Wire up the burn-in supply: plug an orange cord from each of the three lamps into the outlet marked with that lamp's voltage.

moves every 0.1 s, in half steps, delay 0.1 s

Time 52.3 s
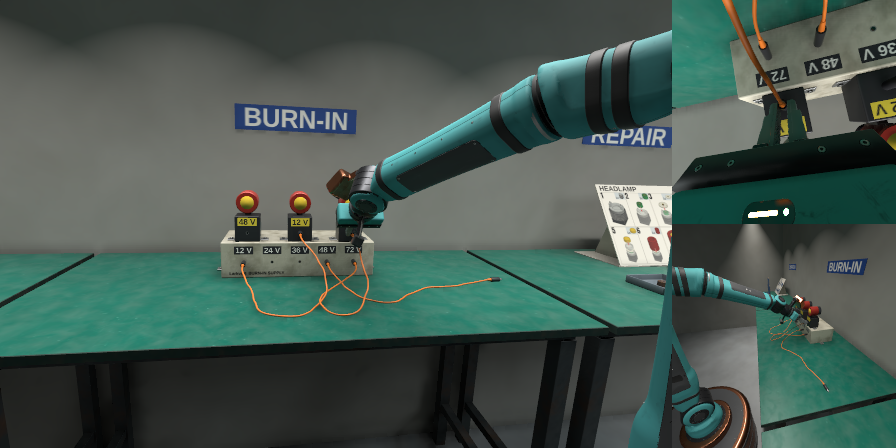C510 R511551489487558581401500485011

R503498495500500500514
hold
hold
hold
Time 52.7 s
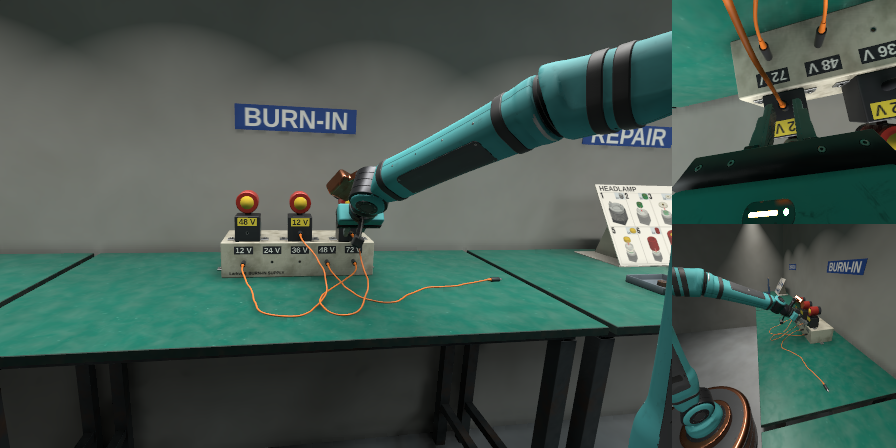C510 R511552488487558581401500485025

hold
hold
R516482484500506500500
R537468473500514500500
R576464468500530500500
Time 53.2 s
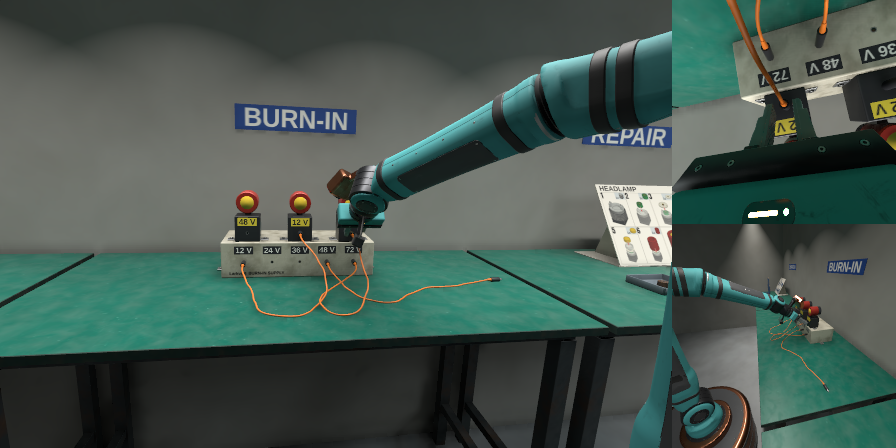C510 R514549486490558581401500488025

R612476475500548500500
R637496488500560500500
R648506496500564500500
R653516504501564498500
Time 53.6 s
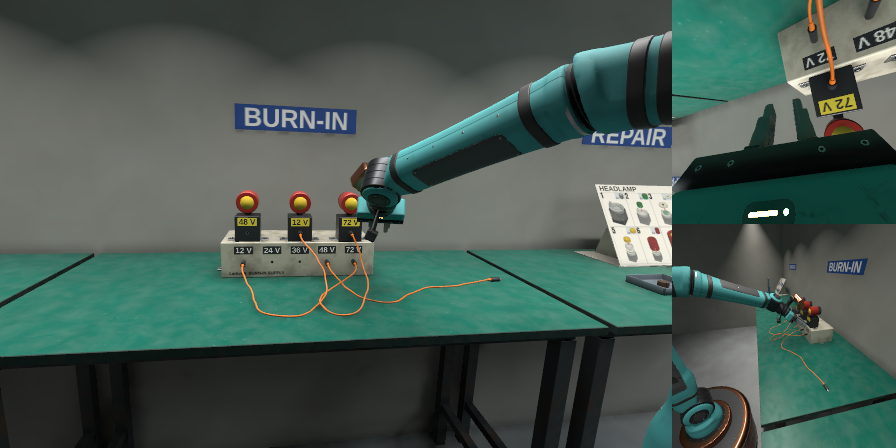C510 R539548483520558579403499525025

R654520509501564498500
R653524511501564498500
R652526513501564498500
R652528513499564497500
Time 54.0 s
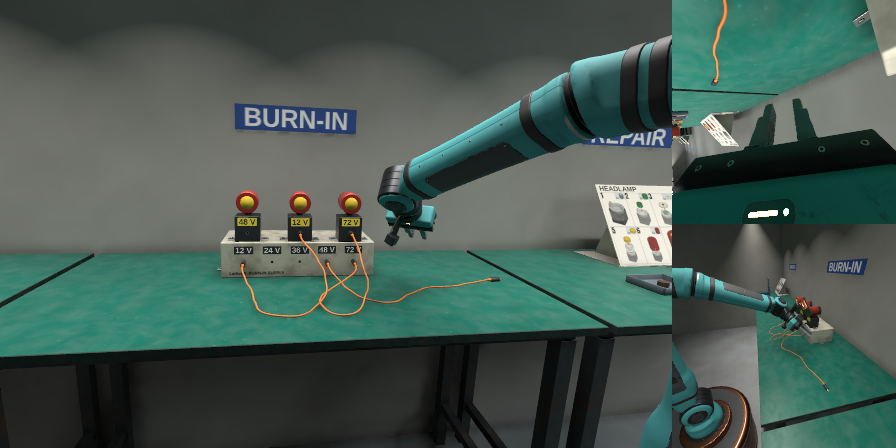C510 R563552485545558568417499556025

R651530514499564497500
R650534513499564497500
R647538514501564498500
R644542512501566498500
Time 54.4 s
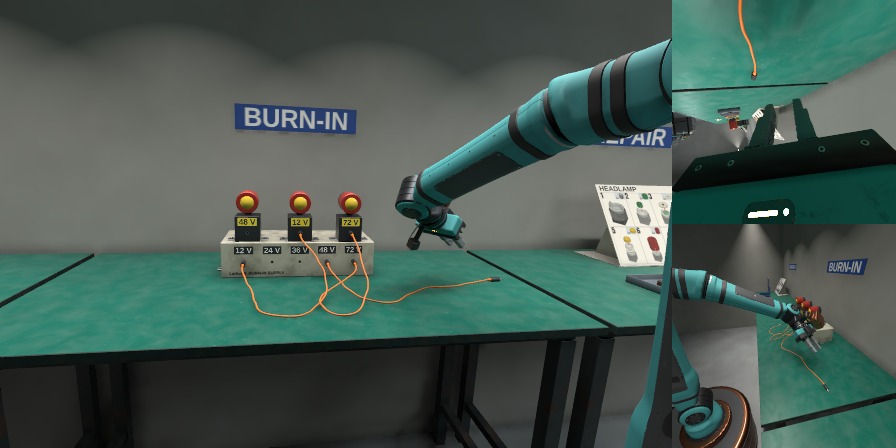C510 R590558488568558545445500583025

R634544513501564498500
R605546511499554497500
R575544507499540497500
R541528501499524497500
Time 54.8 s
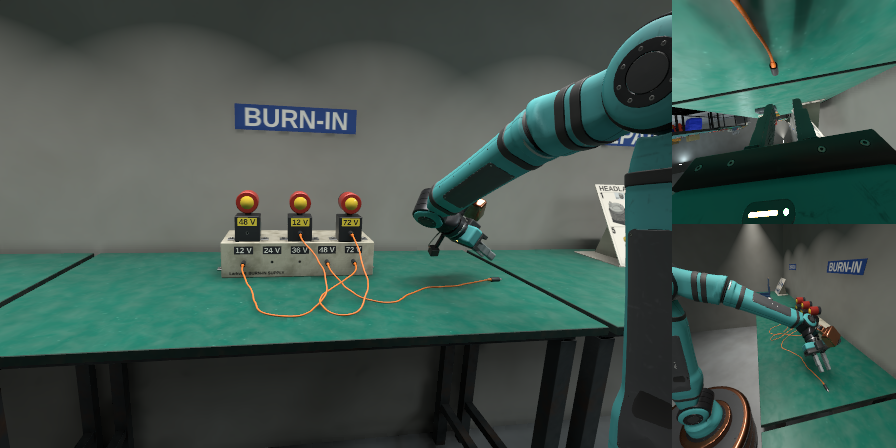C510 R610567490579558520476500597025

R519512499
hold
R501498498500500500500
hold
R501502498
R504522498
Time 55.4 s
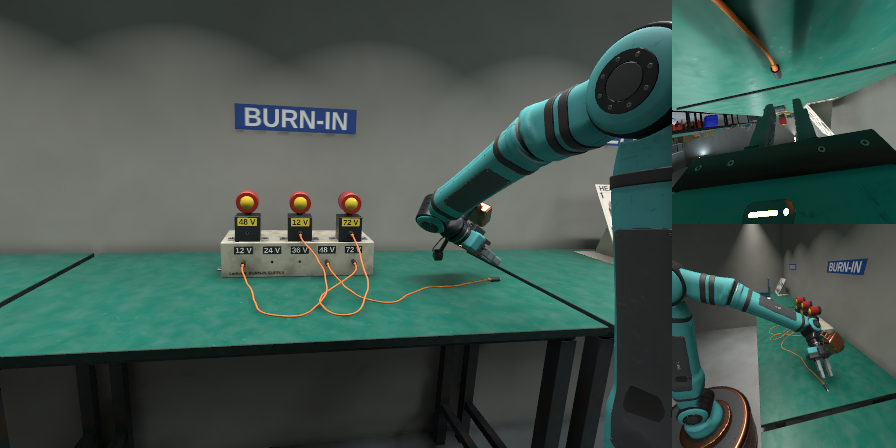C510 R612569490580557516481500598025

R505544499
R507556500500502500500
R504550500
R504538498
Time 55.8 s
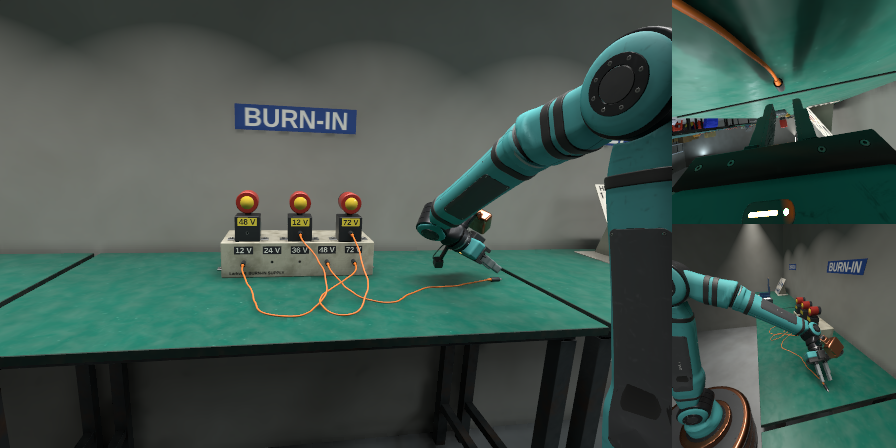C510 R613576490581557515481500598025

R502524497
R501512498
hold
R501500498
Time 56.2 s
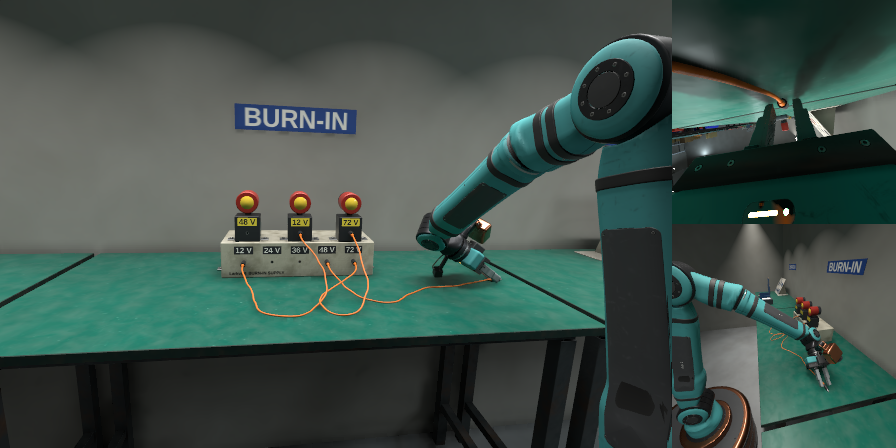C510 R613581490581557515482500598025

hold
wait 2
R501498498500500500475
hold
hold
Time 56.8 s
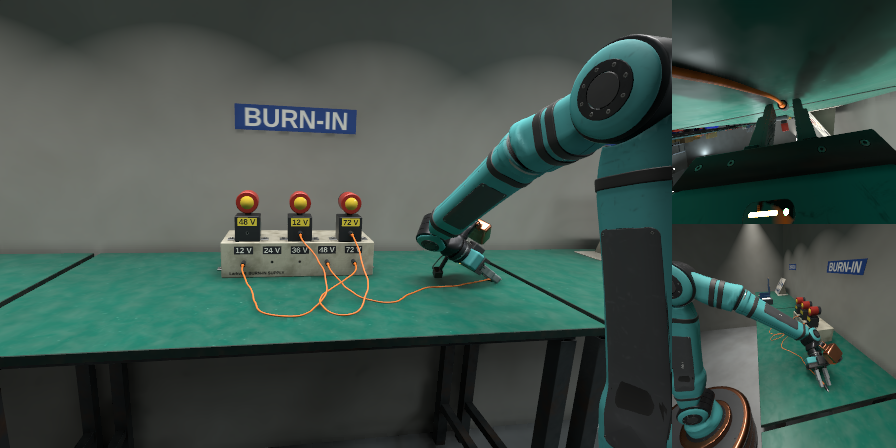C510 R614581490581557515481500598013

hold
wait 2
R488476497500498500500
R469452493500494500500
R435428488502484501500
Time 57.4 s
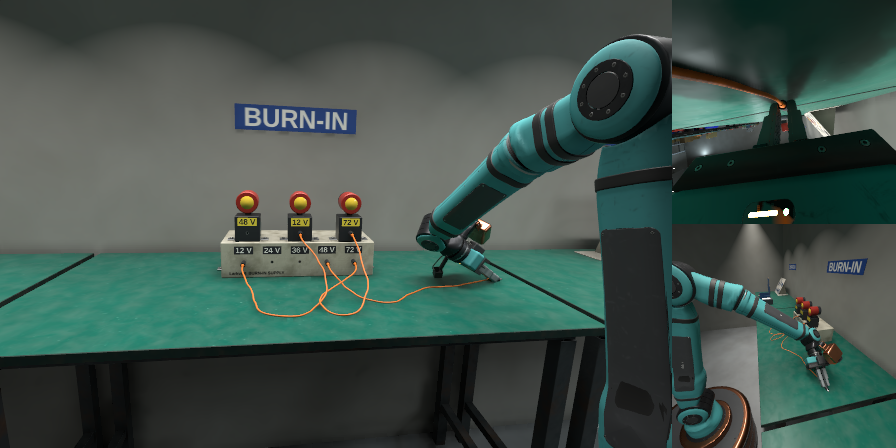C510 R611578490580557516480500598011

R408418483502472501500
R384418481500466500500
R371424478500464500500
R363436478500464500500
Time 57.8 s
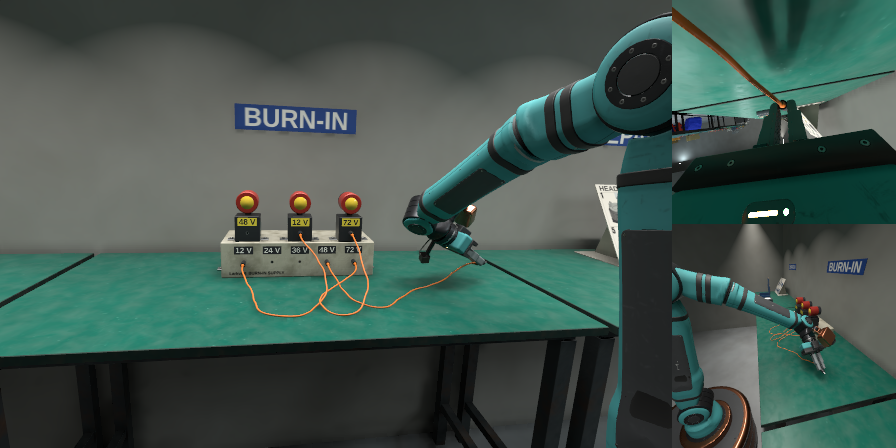C510 R595565487577557529465500594011

R359440475499464502500
R356446476499464502500
R354450477499464502500
R352458476502464501500
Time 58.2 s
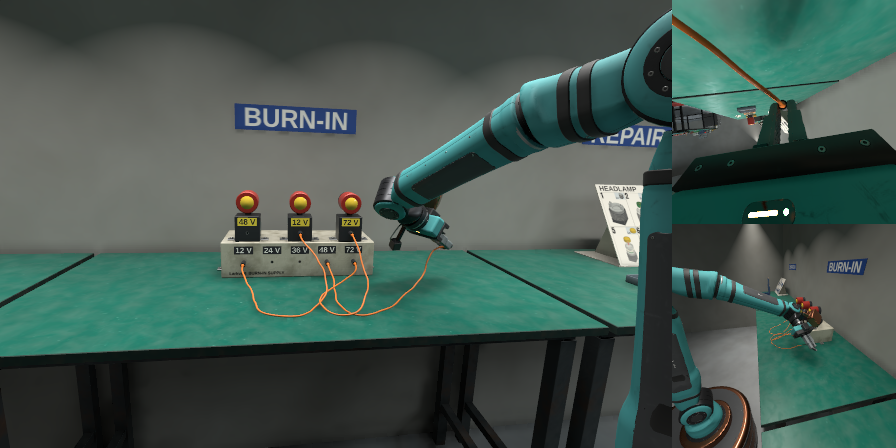C510 R569555483569557545445500583011

R352462476502462501500
R350466475499462502500
R349470477499462502500
R348476478499464502500
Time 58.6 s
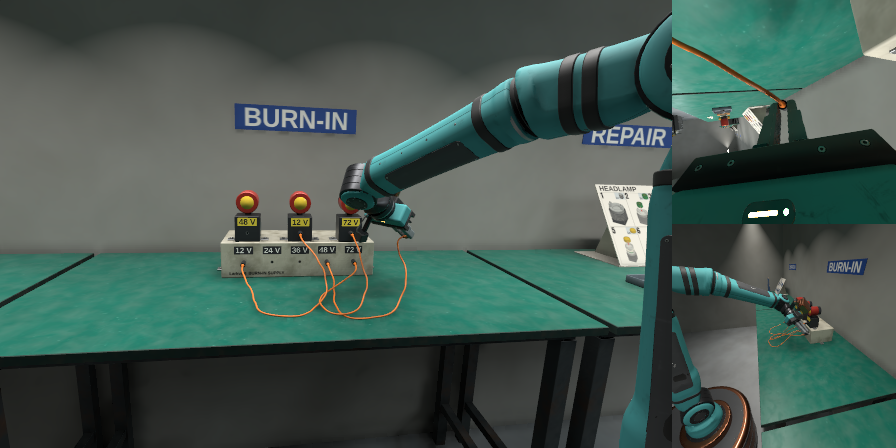C510 R542548479556557560427501568011

R346478477501462503500
R346482477501462503500
R345486476499462502500
R345492479500462500500
